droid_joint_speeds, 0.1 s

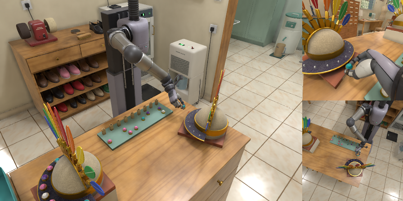R joints 95 22 43 110 23 77 13, 531 -55 86, 61 36 -71, 52 -85 1, 8, tips 13 25 104, 13 55 105, 5 37 57, -9 34 51. Torso joints 769. Base. Camera 1130 -859 839, -60 55 -58, 68 73 -1

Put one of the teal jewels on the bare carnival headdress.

[-0.30, -0.78, 0.42, -1.27, 0.69, 0.13, -0.29, 1.00, 0.000, 0.000, 0.000, 0.000, 0.000, 0.000, 0.000, 0.000, 0.000, 0.000, 0.000, 0.000, 0.000, 0.000, 0.000, 0.00]
